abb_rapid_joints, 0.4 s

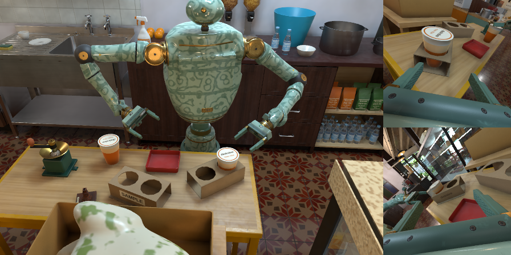R joints 22 98 -93 128 -103 -65 24, 267 -305 174, 77 64 -10, 56 -73 -39, 108. L joints 16 58 -48 115 -78 26 -74, 381 124 106, 35 -87 -36, -93 -37 1, 98. Torso joints 397. Base. Camera 1397 -312 936, -81 15 -57, 18 98 0
T_ROB_R: MoveAbsJ [22.0,98.2,-93.3,127.9,-102.5,-64.9,23.7], vmax, fine, tool0;
T_ROB_R: g_MoveTo 108.4;
T_ROB_L: MoveAbsJ [16.3,57.6,-47.7,115.4,-78.5,25.7,-73.8], vmax, fine, tool0;
T_ROB_L: g_MoveTo 98.4;
Set_torso [397.1];
Set_base [0.0,0.0,0.0];

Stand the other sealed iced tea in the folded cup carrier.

T_ROB_R: MoveAbsJ [22.4,114.5,-97.0,125.4,-96.6,-56.0,17.5], vmax, fine, tool0;
T_ROB_L: MoveAbsJ [16.3,57.6,-47.7,115.3,-78.5,25.7,-73.8], vmax, fine, tool0;
Set_base [0.0,-0.1,0.0];
